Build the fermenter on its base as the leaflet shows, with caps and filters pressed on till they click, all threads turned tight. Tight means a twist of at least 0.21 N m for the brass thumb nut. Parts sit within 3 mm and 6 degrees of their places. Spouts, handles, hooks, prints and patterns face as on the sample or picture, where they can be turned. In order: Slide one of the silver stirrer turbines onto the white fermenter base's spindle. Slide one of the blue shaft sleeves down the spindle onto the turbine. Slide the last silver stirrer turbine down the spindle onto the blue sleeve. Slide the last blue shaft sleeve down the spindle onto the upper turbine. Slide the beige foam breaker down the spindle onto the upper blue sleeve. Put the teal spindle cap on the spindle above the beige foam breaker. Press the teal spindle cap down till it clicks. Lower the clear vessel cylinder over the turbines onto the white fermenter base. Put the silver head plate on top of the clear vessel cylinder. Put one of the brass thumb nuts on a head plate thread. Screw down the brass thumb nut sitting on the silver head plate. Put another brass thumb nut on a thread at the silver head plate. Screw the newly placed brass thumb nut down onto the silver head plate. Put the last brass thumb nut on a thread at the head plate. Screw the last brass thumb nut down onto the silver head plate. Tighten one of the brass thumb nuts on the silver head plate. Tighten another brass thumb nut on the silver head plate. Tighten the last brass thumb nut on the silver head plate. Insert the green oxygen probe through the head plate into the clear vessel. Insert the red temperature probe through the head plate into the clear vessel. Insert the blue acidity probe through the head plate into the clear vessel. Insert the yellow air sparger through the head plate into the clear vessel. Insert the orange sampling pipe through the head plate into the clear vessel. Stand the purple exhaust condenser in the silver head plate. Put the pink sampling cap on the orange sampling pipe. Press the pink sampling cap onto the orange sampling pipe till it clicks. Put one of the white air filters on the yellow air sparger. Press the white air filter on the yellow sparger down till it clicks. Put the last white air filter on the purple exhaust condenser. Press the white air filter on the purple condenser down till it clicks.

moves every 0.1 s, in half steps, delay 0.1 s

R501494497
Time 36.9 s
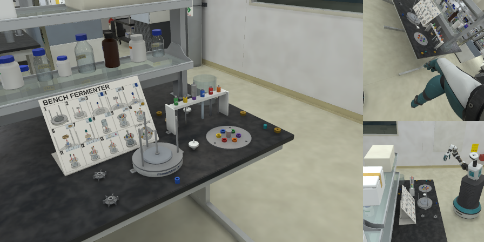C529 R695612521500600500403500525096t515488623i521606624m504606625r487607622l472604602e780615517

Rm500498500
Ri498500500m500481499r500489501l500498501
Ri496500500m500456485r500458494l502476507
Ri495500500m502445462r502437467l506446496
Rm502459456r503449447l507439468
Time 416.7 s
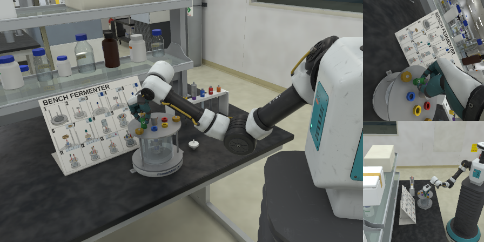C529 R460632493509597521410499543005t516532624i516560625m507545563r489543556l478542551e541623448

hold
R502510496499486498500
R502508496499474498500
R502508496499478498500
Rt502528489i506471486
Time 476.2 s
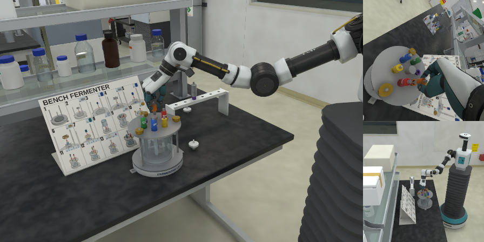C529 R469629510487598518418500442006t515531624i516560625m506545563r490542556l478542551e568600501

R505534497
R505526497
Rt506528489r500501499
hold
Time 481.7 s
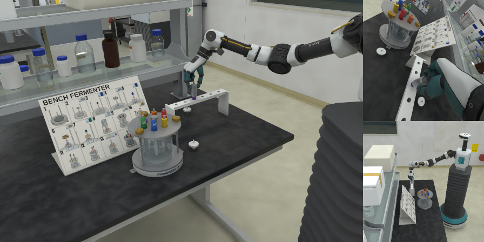C529 R508633578500600500410500457013t515526624i515565626m507544574r490540566l478539559e597596552

Rt500499500i500499500
Rt501509498i502490497m500500499r500500499
Rt502521494i503481493m500500497r500500497l501501498
Rt503528490i505474489l501501497
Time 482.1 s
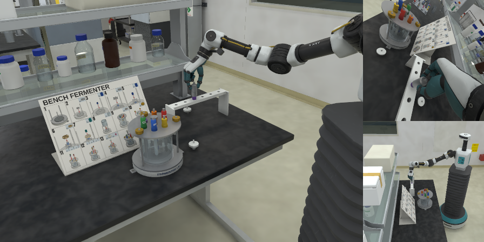C529 R508633578500600500410500457011t515527624i515563625m507544573r490540565l478539559e597596552

R502484496m500500497r500500497
R502464496t503527490i505474489m500500497r500500497l501500498
R504442491500498500500m500500497r500500497l500500498
R509426480500494500500m500500497r500500497l500500498
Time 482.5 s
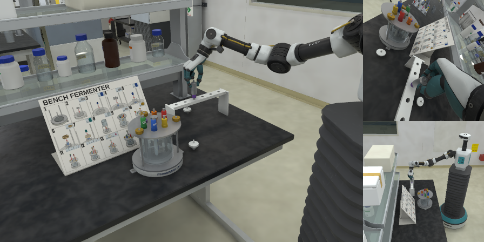C529 R507628578500600500410500457010t515529624i515563625m507544570r490540561l479540555e597595552

R516418460500488500500
R521414438499480498500t502527490m500500497r500501497l500501498
R525418422499474498500
R528422411499472498500m500500497l500501498
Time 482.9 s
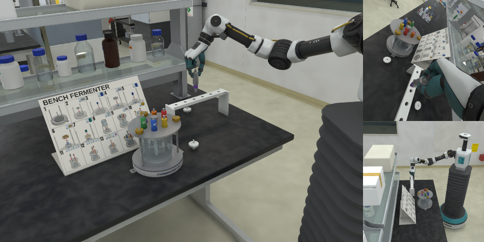C529 R511613567501600500416501446010t515529624i515563625m507544566r490541558l479540553e599592555

R531426409497470499500i505473489m500500497r499501498
R533430408497470499500
R533432408498472501500m500501498r499501499l500501499
R534432406498474501500
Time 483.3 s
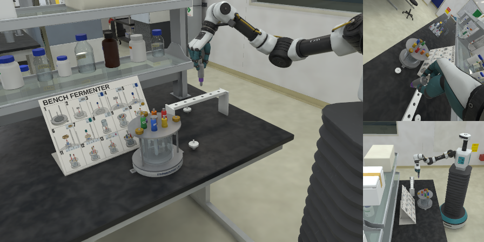C529 R516599550501600500428500431010t515529624i515563625m507544563r490542556l478541551e599590556

R537432407497474502500
R540436408496472500500
R540442415497474499500
R539450425498478501500
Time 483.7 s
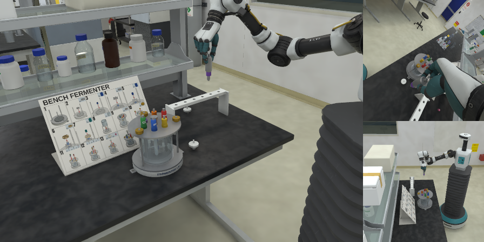C529 R524587532500600499442499419010t515529624i515563625m507545563r490542556l478542551e597589555

R535460439500482500500
R531470455502486499500
R522480470500490500500
R512488486500494500500
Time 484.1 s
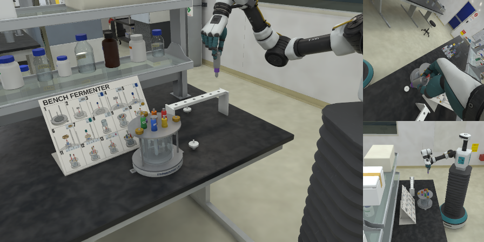C529 R530582523500600500450500413010t515529624i515563625m507545563r490542556l478542551e595589554

hold
hold
hold
hold
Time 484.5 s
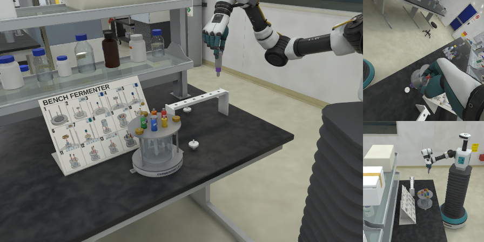C529 R530581522500600500451500413010t515529624i515563625m507545563r490542556l478542551e595589554

hold
R501496495
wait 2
R501496497
hold
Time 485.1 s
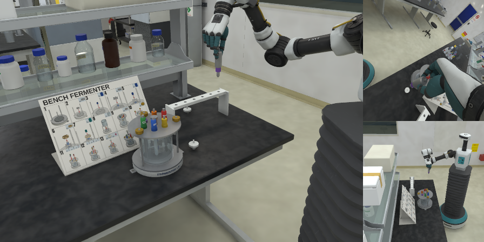C529 R530581522500600500451500413010t515529624i515563625m507545563r490542556l478542551e594589553

hold
B502500500
B507500501
B514500503
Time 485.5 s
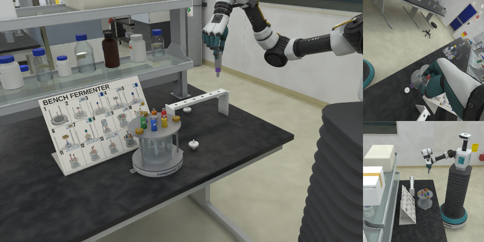C529 R530581522500600500451500413010t515529624i515563625m507545563r490542556l478542551e593589553

B521500504
B529500505
B535500506
B540500507
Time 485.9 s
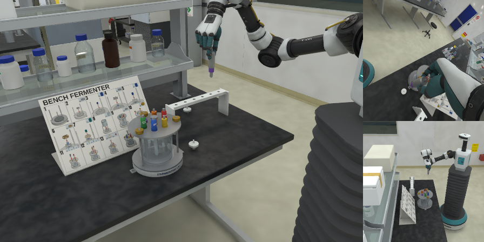C529 R521581520500600500452499412010t515529624i515563625m507545563r490542556l478542551e584589552

B544500508
B546501508
B547501509
B548500509
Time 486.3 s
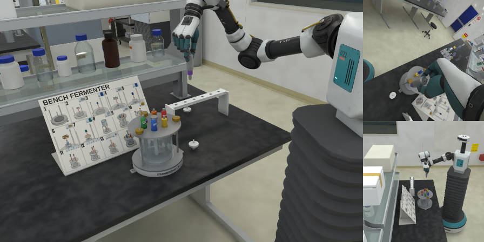C529 R498581515500600500454500411010t515529624i515563625m507545563r490542556l478542551e558589547

B547500508
B546500508
B542500508
B537500507
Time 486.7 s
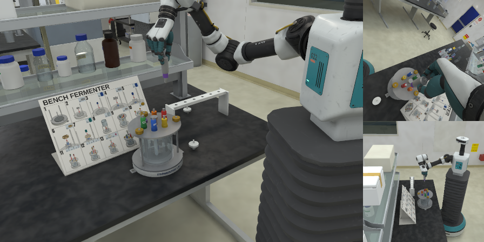C529 R476581509500600500457500410010t515529624i515563625m507545563r490542556l478542551e537589543

Rt504527490r500501500 B532501506
B525501504
B518500503
B511500502
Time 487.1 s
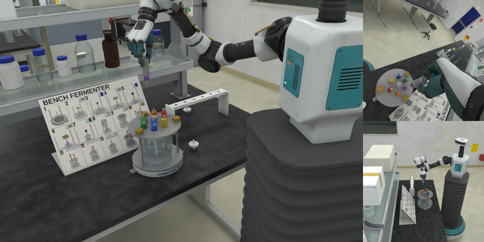C529 R464582505500600500458500409010t515529624i515563625m507545563r490543556l478542551e526589541

hold
hold
hold
hold
